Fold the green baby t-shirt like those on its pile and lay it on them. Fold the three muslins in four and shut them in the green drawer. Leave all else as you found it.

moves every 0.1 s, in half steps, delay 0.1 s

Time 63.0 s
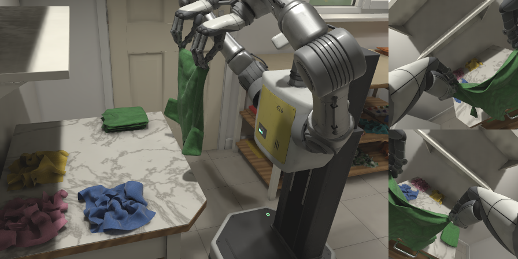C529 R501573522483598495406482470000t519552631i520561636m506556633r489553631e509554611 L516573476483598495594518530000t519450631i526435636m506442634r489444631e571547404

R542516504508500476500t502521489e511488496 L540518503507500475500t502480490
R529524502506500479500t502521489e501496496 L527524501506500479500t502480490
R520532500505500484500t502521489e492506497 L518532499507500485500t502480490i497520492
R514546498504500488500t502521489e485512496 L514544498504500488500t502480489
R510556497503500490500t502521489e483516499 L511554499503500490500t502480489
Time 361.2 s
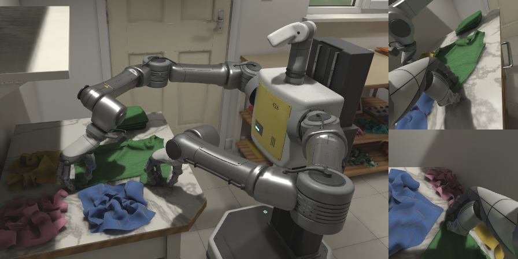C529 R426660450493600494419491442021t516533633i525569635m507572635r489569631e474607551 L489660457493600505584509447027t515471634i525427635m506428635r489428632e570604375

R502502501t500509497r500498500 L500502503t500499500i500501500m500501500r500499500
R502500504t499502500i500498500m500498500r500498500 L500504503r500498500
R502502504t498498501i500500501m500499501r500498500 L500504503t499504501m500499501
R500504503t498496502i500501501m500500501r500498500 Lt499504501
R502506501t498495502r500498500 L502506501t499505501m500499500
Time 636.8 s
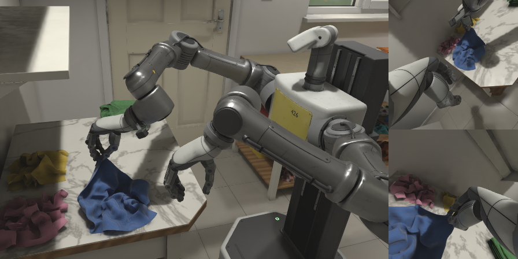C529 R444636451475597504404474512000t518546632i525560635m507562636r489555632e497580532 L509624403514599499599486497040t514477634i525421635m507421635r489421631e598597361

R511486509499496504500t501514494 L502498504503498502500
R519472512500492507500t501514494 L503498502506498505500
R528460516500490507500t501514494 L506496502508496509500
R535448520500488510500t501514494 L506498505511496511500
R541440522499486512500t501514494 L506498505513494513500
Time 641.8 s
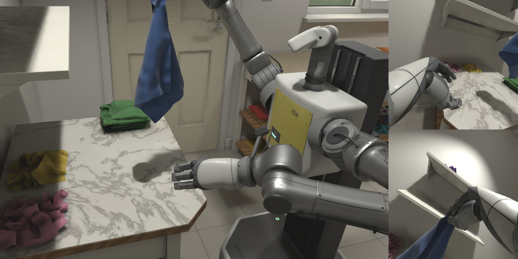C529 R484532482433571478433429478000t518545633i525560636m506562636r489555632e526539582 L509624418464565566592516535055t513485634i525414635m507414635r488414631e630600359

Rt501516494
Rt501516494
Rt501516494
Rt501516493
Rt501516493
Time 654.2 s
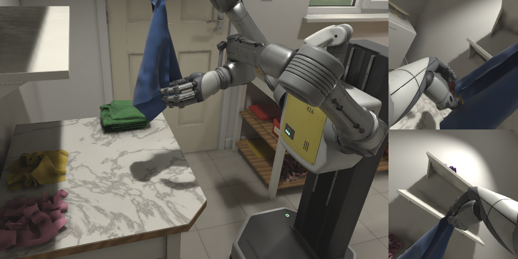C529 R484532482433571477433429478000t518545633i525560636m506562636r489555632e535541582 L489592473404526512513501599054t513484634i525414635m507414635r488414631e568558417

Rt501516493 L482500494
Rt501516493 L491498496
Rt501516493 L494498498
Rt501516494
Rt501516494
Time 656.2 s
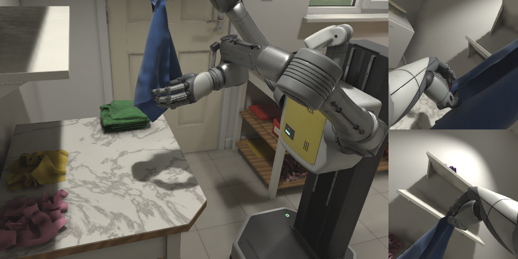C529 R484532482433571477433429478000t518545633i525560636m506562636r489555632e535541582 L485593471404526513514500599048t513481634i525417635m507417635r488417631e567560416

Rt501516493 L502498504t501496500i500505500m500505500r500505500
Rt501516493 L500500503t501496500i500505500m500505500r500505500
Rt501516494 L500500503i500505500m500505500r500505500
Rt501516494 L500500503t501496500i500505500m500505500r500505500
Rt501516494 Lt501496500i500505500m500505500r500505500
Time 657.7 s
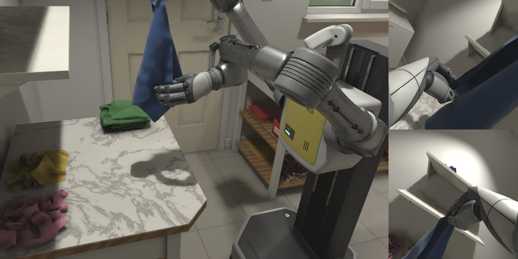C529 R484532482433571477433429478000t518545633i525560636m506562636r489555632e535541582 L484593473404526513514500599000t518456632i524442634m507439634r489440632e566560418

Rt501516494 Lt500489496i499507498m500504499r500503500
Rt501516494 Lt500490496
Rt501516494 Lt500490496r500502500
Rt501516493 Lt500489496i499509497m500503499r500502500
Rt501516493 Lt500489496
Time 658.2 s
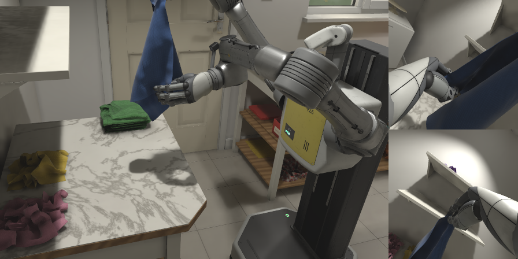C529 R484532482433571477433429478000t518545633i525560636m506562636r489555632e535541582 L484593473404526513514500599000t518455632i525442634m507442633r489444632e566560418

Rt501516493 Lt500488496
Rt501516494 Lt501488495i498509496m499503499r500501500
Rt501516494 Lt501488495
Rt501516494 Lt500488495r500501500
Rt501516493 Lt500488495m500503499
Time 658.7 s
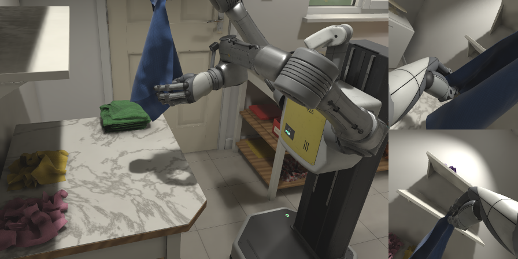C529 R484532482433571477433429478000t518545633i525560636m506562636r489555632e535541582 L484593473404526513514500599000t518454632i525442635m506443634r489445632e566560418

Rt501516493 Lt500488495
Rt501516493 Lt500488496
Rt501516494 Lt500488496
Rt501516494 Lt500488496
Rt501516494 Lt501488495i498511496r500501500
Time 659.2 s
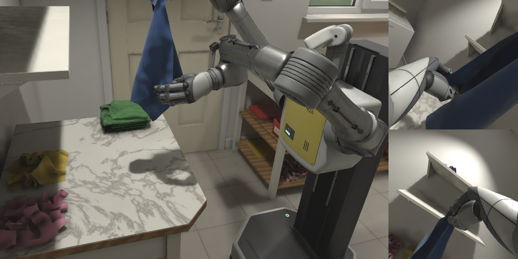C529 R484532482433571477433429478000t518545633i525560636m506562636r489555632e535541582 L484593473404526513514500599000t518454632i526442635m506443634r489447632e566560418

Rt501516493 Lt501488495m500504498
Rt501516493 Lt501488495
Rt501516493 Lt501488495
Rt501516493 Lt501488495
R502498504t501516494 L504496498500504497500t501488495
R501500508t501516494 L505496494498508496500t501488495
R499502514t501516494 L509494489498516493500t501488495
R498504519t501516493 L509492484497522490500t501488495
R497508523t501516493 L510490480497526488500t501488495
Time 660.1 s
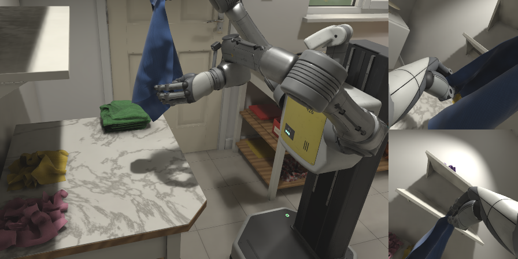C529 R484532484433571477433429478000t518545633i525560636m506562636r489555632e535542584 L485593472407529521522500598000t518454632i526442635m506443634r489447632e569560414

R498512526t501516493 L513490480495530486500t501488495
R495514529t501516494 L513490480495532486500t501488495
R496516532t501516494 L515490481495532486500t501488495
R494518534498502496500t501516494 L515490481491530486500t501488495i497511496
R495522536496502492500t501516493 L513488483488528486500t501488495
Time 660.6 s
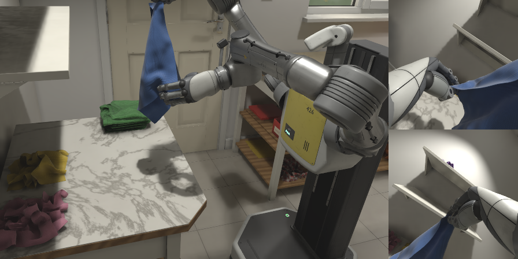C529 R482536491433571477433429478000t518545633i525560636m506562636r489555632e534544591 L488591468419542542546500589000t518453632i526442635m506443634r489447632e582562398

R497528540494500491500t501516493 L515488484485528483500t501488495
R497532543493500490500t501516493 L515490484485526483500t501488495
R497538543491500488500t501516494 L517490485482526484500t501488495r500501500
R500540543491498488500t501516494 L517490485482526484500t501488495m500505499e532502482
R501542541491498488500t501516494 L517490485482526484500t501488495
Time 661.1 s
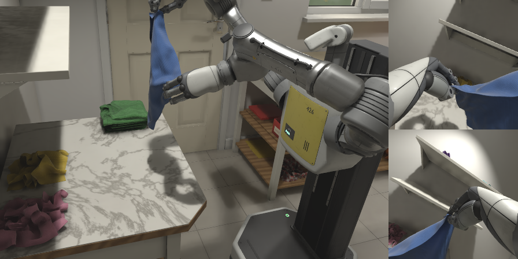C529 R481545501439575473427434482000t518545633i525560636m506562636r489555632e533550602 L492590464438559552566504575000t518453632i526442635m506443634r489447632e592564389

R502542537493500490500t501516493 L517490488483524487500t501487495
R503544530493500490500t501516493 L516492489480522487500t501487495
R503542522493500490500t501516493 L514494491477518490500t501487495i497511496
R505542519494498488500t501516494 L515496494472512494500t501487495
R508540516494498491500t501516494 L515496497467508500500t501487495r500501500
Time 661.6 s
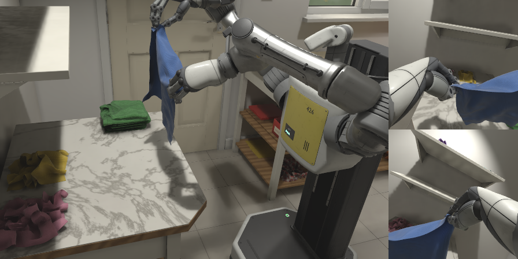C529 R481557509446578467421440486000t518545633i525560636m506562636r489554632e533557613 L496589461455574550579508560000t518453632i525442636m507444635r489448632e597564387

R508540516496498492500t501516494 L517496498466506502500t501486495i498512495m499505498
R509540514496498492500t501516493 L517496498465504503500t501486495
R507542513494498491500t501516493e504514521 L517496498466504504500t501486494i497512495
R507542513494498491500t501516493 L516498499466504504500t501486494
R509540512496498492500t501516494 L516498499466504502500t501486494
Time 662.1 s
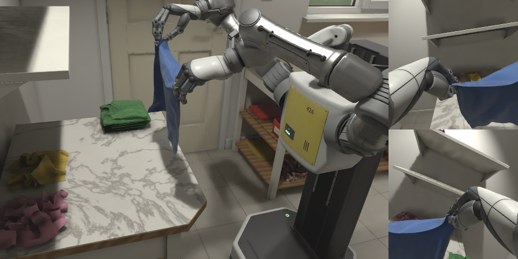C529 R483568512453580462417445487000t518545633i525560636m506562636r489554632e533562619 L500589459455585527582526551000t518453633i525442636m506444635r489449632e598560390

R508542509496498492500t501516494 L516498499466504502500t501486494
R508542509494500491500t501516494 L516498499466504502500t501486494i498513495
R510542507494500491500t501516493 L514498501466504502500t501486494
R510538507495498494500t501516493 L513498503470504503500t501486494e499478522
R508530503496498495500t501516493 L512498501475502503500t501485494
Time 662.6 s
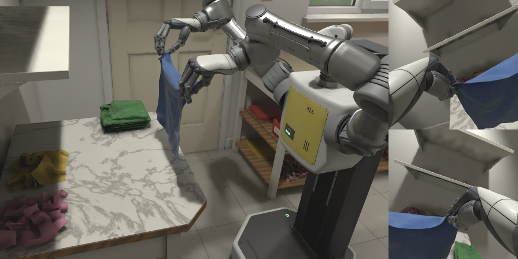C529 R485579515460581458413451489000t518545633i525560636m506562636r489554632e534566624 L503589458454589502583541538000t518454633i526443636m506444635r489449632e598555394

R506520502t501516494 L509500502482502501500t501485494
R504512501500500497500t501516494 L507498500489500501500t501485494
Rt501516494 Lt501485494
Rt501516493 Lt501485494
Rt501516493 Lt501485494
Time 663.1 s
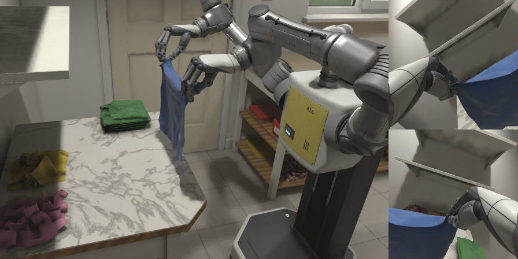C529 R486584515462582457412453489000t518545633i525560636m506562636r489554632e534568626 L505589458453588493582547532000t518454633i526443636m506444635r489449632e598552397

Rt501516493 Lt501485494
Rt501516494 Lt501485494
Rt501516494 Lt501485494m500505497
R502498497t501516494 Lt501485494
R504498495t501516493 L502500497t501485494
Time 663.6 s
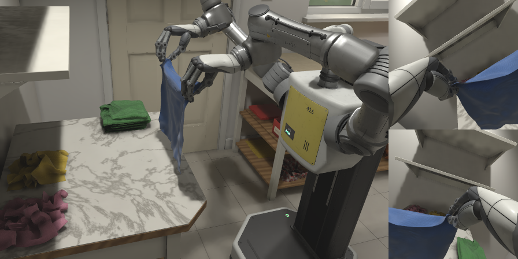C529 R486584515462582457412453489000t518545633i525560636m506562636r489554632e534568626 L505589458453588493582547532000t518454633i526443636m506444635r489449632e598552397

Rt501516493 Lt501485494m500505498
Rt501516493 Lt501485494
Rt501516494 Lt501485494
Rt501516494 Lt501485494
Rt501516494 Lt501485494
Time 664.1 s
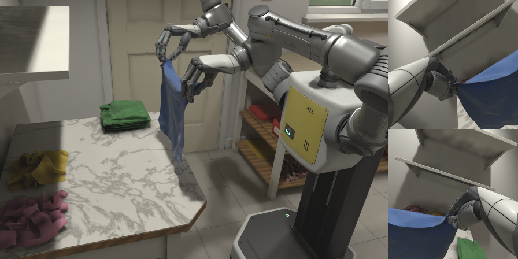C529 R486584515462582457412453489000t518545633i525560636m506562636r489554632e533568625 L505589457453588493583547532000t518454633i526443636m506444635r489449632e598552396

Rt501516493 Lt501485494
Rt501516493 Lt501485494
Rt501516493 Lt501485494
Rt501516494 Lt501485494
Rt501516494 Lt501485494
R504498501t501516494 L504498501t501485494
R509498502t501516493 L509498502t501485494
R516498505t501516493 L516498505t501485494
R530500507503498500500t501516493 L528498509500500497500t501485494
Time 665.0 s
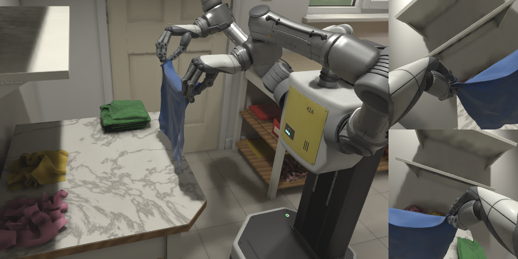C529 R487584515462582457412453489000t518545633i525560636m506562636r489554632e534568626 L505589458453588493583547532000t518454633i526443636m506444635r489449632e598552396

R541502512504498498500t501516494 L540500513t501485494
R549504515507498498500t501516494 L551500516501502496500t501485494
R552506517508498496500t501516494 L553502516t501485494
R549510515508498496500t501516493 L550504513501500496500t501485494
R543512513508498496500t501516493 L543506513501500496500t501485494
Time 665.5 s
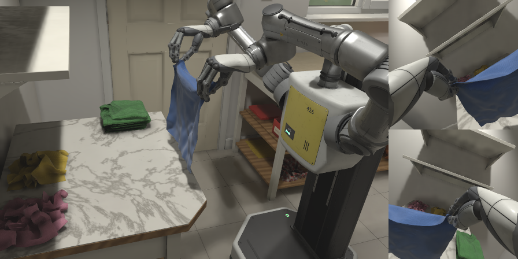C529 R497585519464584460412455486000t518545633i525560636m506562636r489554632e537567629 L516590461455589493584545531000t518454633i526443636m506444635r489449632e602551396

R536516510508498496500t501516493e509494504 L534508511t501485494
R530516507506498495500t501516494e508496503 L528510509501502496500t501485494
R524520505505498494500t501516494e505500504 L525514507t501485494
R519524505t501516494 L519520505501500496500t501485494
R515532504502498497500t501516493 L515530504501500496500t501485494
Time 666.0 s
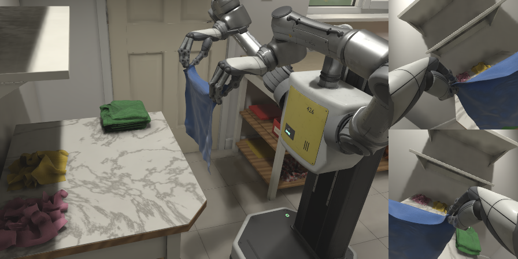C529 R505590521468588464410460482000t518545633i525560636m506562636r489554632e539567630 L524593464458590494585542531000t518454633i526443636m506444635r489449632e604550396

R512536504502500497500t501516493 L512536504502500494500t501485494e494502501
R510536503501500496500t501516493 L512540504t501485494e492502501
R510536503501500496500t501516494 L510538503502500497500t501485494e490504500
R509532502502498497500t501516494 L509534502t501485494
R503528500502498497500t501516494 L503528500501500496500t501485494
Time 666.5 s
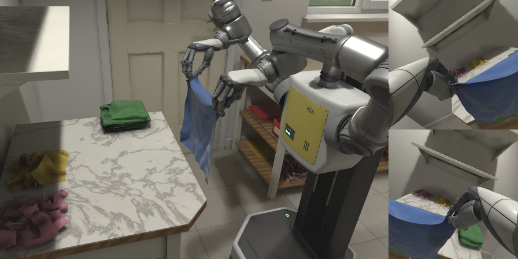C529 R508601522471589465409463481000t518545633i525560636m506562636r489554632e539569632 L527603465461592496587538532000t518454633i526443636m506444635r489449632e602551396

R494522495t501516493 L495522496t501485494
R482520494500500497500t501516493 L483520492t501485494
R469516488t501516493 L469516488501500498500t501485494
R458514486501500498500t501516494 L458514486t501485494
R451514482t501516494 L452514484501500498500t501485494
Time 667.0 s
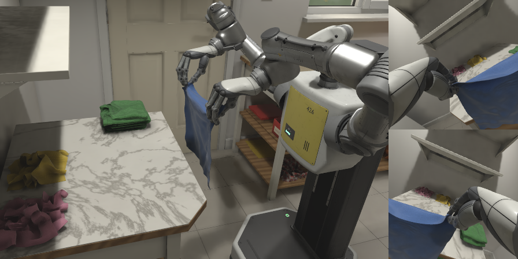C529 R502606520473590465408465480000t518545633i525560636m506562636r489554632e535571630 L521609463464593496588536532000t518453633i526443636m506444635r489449632e598554395

R446512481501500498500t501516494 L449512481501500498500t501485494
R446512481t501516493e477506480 L449512481501500498500t501485494
R449514481501498498500t501516493e479504481 L451514482t501485494
R455516483500498497500t501516493 L457516484501500498500t501485494
R457516484500500497500t501516494 L460516487502500497500t501485494
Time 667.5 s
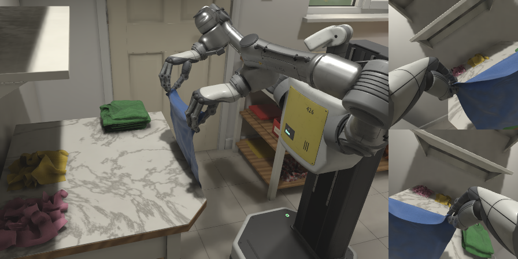C529 R489610516476591466408467478000t518545633i525559636m506562636r489554632e531572626 L509612459465594497589534532000t518453633i526443636m506444635r489449632e593558394

R458518486500500497500t501516494 L461518485501502496500t501485494
R460520487501498498500t501516494 L461518485t501485494e480514500
R460520487502498497500t501516493 L461520485501500498500t501485494e480512503
R460520487501500496500t501516493 L464520488502500497500t501485494
R461522485501500496500t501516493 L463522486502500497500t501485494
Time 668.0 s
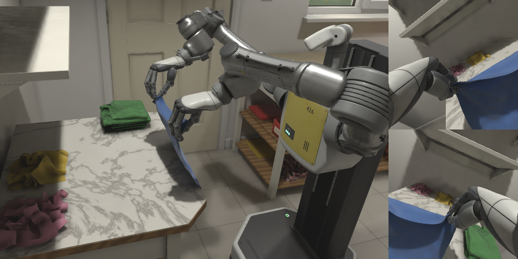C529 R477616512480592467407471477000t518545633i525559636m506562636r489554632e524576621 L497619455470595498590529532000t518453633i526443636m506444635r489449632e587562394

R461524485t501516494 L463520486502500497500t501485494
R461522485500498497500t501516494 L463522486501500496500t501485494
R463522486501498496500t501516494 L464522488501500496500t501485494
R464522488501498496500t501516494 L466522489502500497500t501485494
R464522488502500497500t501516493 L467520487502500497500t501485494
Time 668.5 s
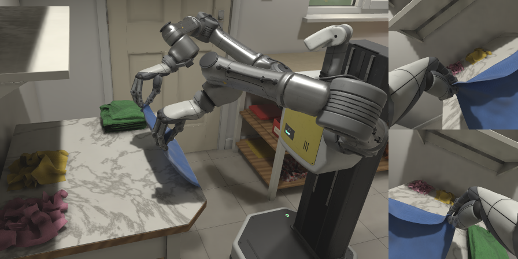C529 R466622508484593468406476476000t518545633i525560636m506562636r489554632e519580616 L487625452474596500591525532000t518453633i526443636m506444635r489449632e581567395

R465520486501500498500t501516493 L467520487501502496500t501486494
R467520487500498497500t501516493 L469518488t501486494
R469522488500498497500t501516494 L469518488501500498500t501485494
R467520490501500498500t501516494e484510478 L470520490501500498500t501486494
R469520488501500498500t501516494 L470520490502500497500t501486494
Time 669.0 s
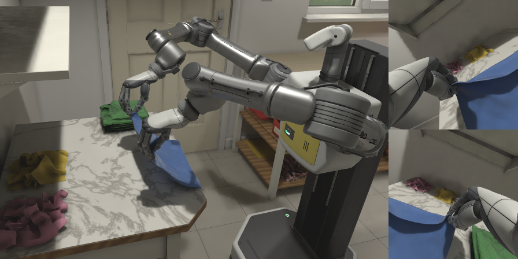C529 R458628505487594468406478475000t518545633i525559636m506562636r489554632e515583612 L479630449477597501592522532000t518453633i526443636m506444635r489449632e577571396

R471520488500500497500t501516493 L471520488t501486494
R470522490500500497500t501516493 L473518489501500498500t501486494
R472520491502500497500t501516493 L474518491501500498500t501486494
R472518491502498497500t501516494 L473518489502500497500t501486494
R473518489t501516494 L474516491t501486494
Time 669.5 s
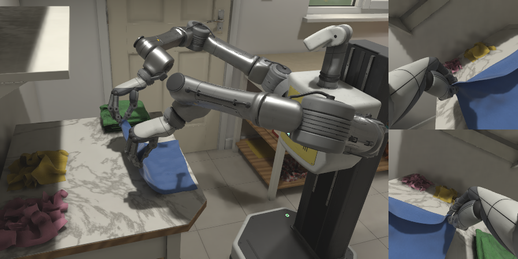C529 R449634503490595470405482474000t518545633i525559636m506562636r489554632e511586607 L471635446480598502593519532000t518453633i526443636m506444635r489449632e572575397

R473518489t501516494 L474514491501500498500t501486494
R474516491500500500500t501516494 L476516492t501486494
R476516492t501516493 L476516492t501486494
R476516492t501516493 L478514493t501486494
R479516491t501516493 L479514491t501486494
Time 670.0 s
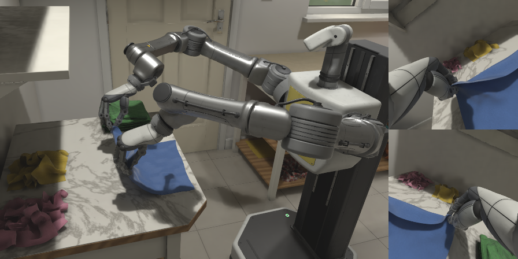C529 R442639500492595470405483473000t518545633i525559636m506562636r489554632e508590602 L464640444481598503593517532000t518453633i526443636m506444635r489449632e567580398

R479514491t501516494 L479512491t501486494
R480512493t501516494 L480512493t501486494
R485510493t501516494 L485508493t501486494
R491508496t501516493 L491506496t501486494
R496502499t501516493 L497502498t501486494
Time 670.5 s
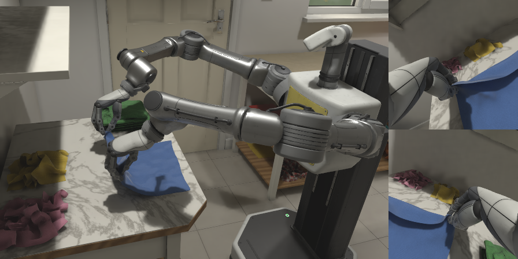C529 R436643498491595470405483473000t518545633i525559636m506562636r489554632e506594598 L458643442481598503593517532000t518453632i526443636m506444635r489449632e564584400

R500500500t501516493 L500500500t501486494
Rt501516494 Lt501486494
Rt501516494 Lt501486494
Rt501516494 Lt501486494
Rt501516494 Lt501486494
Rt501516493 Lt501486494
R500498497t501516493 L498498499t501486494
R495498496t501516493 L495498496t501486494
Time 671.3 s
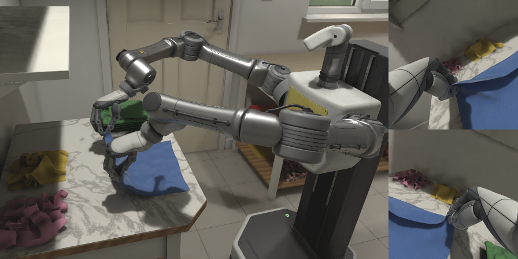C529 R436643498491595470405483473000t518545633i525559636m506562636r489554632e506594598 L458644442481598503593517532000t518453632i526443636m506444635r489449632e564584400

R486498495t501516494 L488498493t501486494
R479500494t501516494 L480498493t501485494
R476500492t501516494 L476500492t501485494e482508517
R478500493t501516493 L477500490t501486494e483508515
R482500494t501516493 L482498491499500502500t501486494
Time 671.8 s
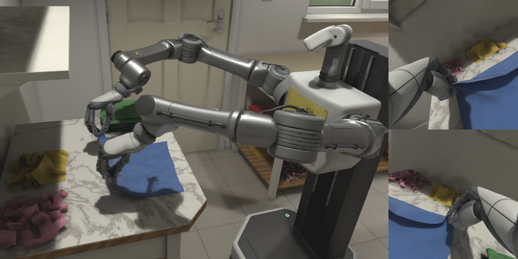C529 R431643497491595470405483473000t518545633i525559636m506562636r489554632e504595595 L453644440481598503593517532000t518453633i526443636m506444635r489449632e561585402

R486498495500502500500t501516493 L488498493t501485494
R492498497t501516494 L491498496499500502500t501485494
R498496499499500502500t501516494 Lt501485494
R509494502498502506500t501516494 L506496502498500506500t501486494
R518492503497502510500t501516494 L516494505497498510500t501486494
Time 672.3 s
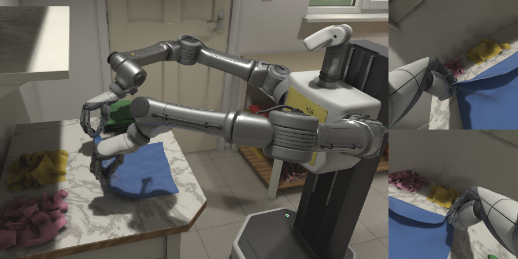C529 R428644496491595470405483474000t518545633i525559636m506562636r489554632e503597592 L450644439481598502593518532000t518453633i526443636m506444635r489449632e560586404

R530486507496502512500t501516493 L528490509496498512500t501485494
R537484514497504510500t501516493e512478524 L537488511496500512500t501485494
R543484513497504510500t501516493e513476523 L540488513496500512500t501485494
R546484512497502510500t501516494 L541488512497498510500t501485494
R545490514497502510500t501516494 L540492513497498510500t501485494
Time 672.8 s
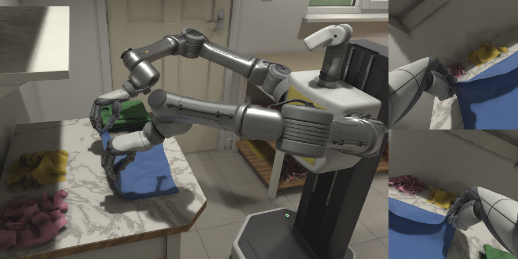C529 R437640498480592467407471478000t518545633i525559636m506562636r489554632e507591600 L458641442469595499590530532000t518453633i526443636m506444635r489449632e566580400

R540492513497504510500t501516494 L539496512496498509500t501485494
R541496512497504510500t501516493 L539498512494500511500t501485494
R540498510497502510500t501516493 L537500511496500512500t501485494
R540500510497502510500t501516493 L536500512497500510500t501485494
R539500512497504510500t501516494 L536502512497498510500t501485494
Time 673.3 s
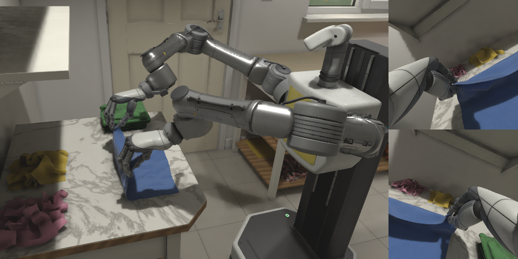C529 R447639502470588465410462481000t518545633i525559636m506562636r489554632e510589607 L467641445459591495586540531000t518454633i526443636m506444635r489449632e570578397

R540500513497504510500t501516494 L536502510496498509500t501485494
R540500510497502510500t501516494 L536502510496498509500t501485494
R538500509497502510500t501516493 L534502511497498510500t501485494
R537502511497504510500t501516493 L531502512496500512500t501485494
R534502511497504510500t501516493 L531504509497500510500t501485494
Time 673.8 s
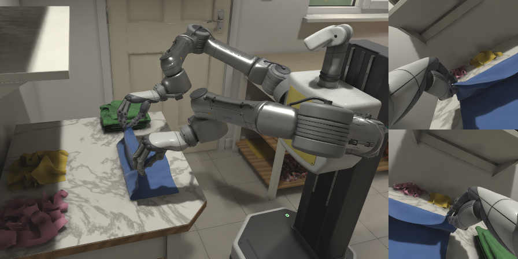C529 R455640504461584463413453485000t518545633i525559636m506562636r489554632e512590611 L474642447452587492582548531000t518454633i526443636m506444635r489449632e571578396

R533502510498502509500t501516494 L530504507496498509500t501485494
R531504509500502507500t501516494e502500504 L527504508497498508500t501485494
R530506507498502506500t501516494 L526504509498500506500t501485494
R528506506498502506500t501516493 L524506508499500504500t501485494
R527508508499502504500t501516493 L525508507498500506500t501485494
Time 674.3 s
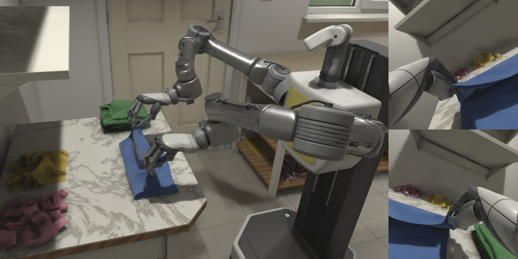C529 R462641507454580462416447488000t518545633i525560636m506562636r489554632e513591613 L481643449445583490578555530000t518454633i526443636m506444635r489449632e572579395

R527512508499502504500t501516493 L524510508498500506500t501485494
R525514507499502504500t501516494 L522512507t501485494e492502507
R524514505499500504500t501516494 L521512506499498504500t501485494e490504507
R522516507499500504500t501516494 L521514506498498506500t501485494
R521516506499502504500t501516493 L519514505t501485494
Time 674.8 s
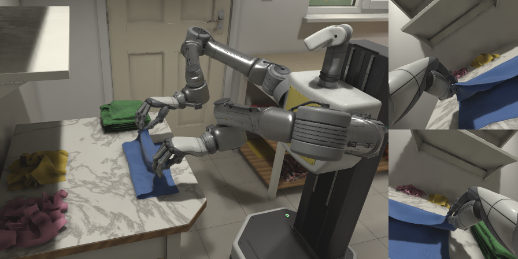C529 R468644509451578462418443489000t518545633i525560636m506562636r489554632e513593614 L486646451442580488575559530000t518454633i526443636m506444635r489449632e571579395

R518514503498502506500t501516493 L515514504498500503500t501485494
R513510503t501516493 L510508503498500503500t501485494
R509508502t501516494 L509506502t501485494
Rt501516494 Lt501485494
Rt501516494 Lt501485494
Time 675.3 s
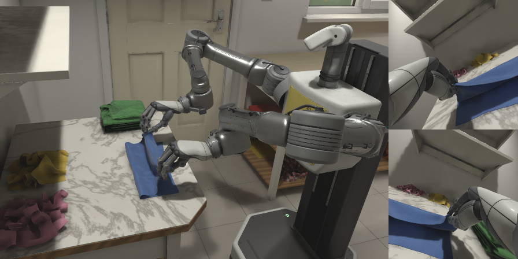C529 R471647510448576461420441490000t518545633i525559636m506562636r489554632e512596615 L489649452440579487574561529000t518454633i526443636m506444635r489449632e569582396

R503498500t501516493 Lt501485494
Rt501516493 Lt501485494
Rt501516493 Lt501485494
R501496498t501516494 L500496500t501485494
R498494496501500498500t501516494 L497494498501500498500t501485494
R492488491504498495500t501516494 L489488491504500495500t501485494
R484482488506498492500t501516493 L483482487504500491500t501485494
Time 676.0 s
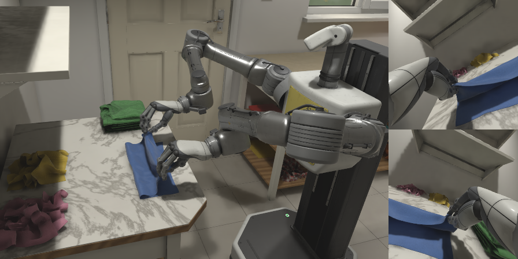C529 R471647509449577462419442490000t518545633i525559636m506562636r489554632e512596614 L488648452441579487574560529000t518454633i526443636m506444635r489449632e569582396

R478480483506498489500t501516493 L478476483504500488500t501485494
R475478481507496488500t501516493 L473474482505502486500t501485494
R473476482508496486500t501516494 L470474480505502486500t501485494
R472474484508496486500t501516494 L470474480505502486500t501485494
R473474487507496488500t501516494 L469476484507502485500t501485494
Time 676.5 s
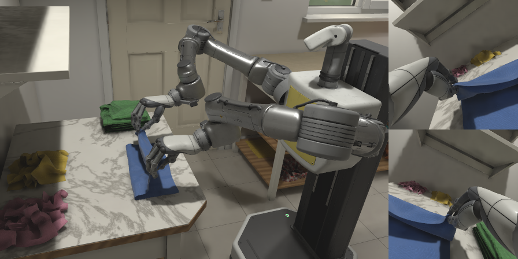C529 R464642505460585466413453483000t518545633i525559636m506562636r489554632e512590611 L480642447451587492581549531000t518454633i526443636m506444635r489449632e574577394

R471476488507496488500t501516493 L468476486507502485500t501485494
R471476488508496486500t501516493 L468476486505502486500t501485494
R471474488507496485500t501516493 L470474487505502486500t501485494
R472474491505496486500t501516494 L469476488507500485500t501485494
R473474492504496485500t501516494e497486480 L469478488505500484500t501485494
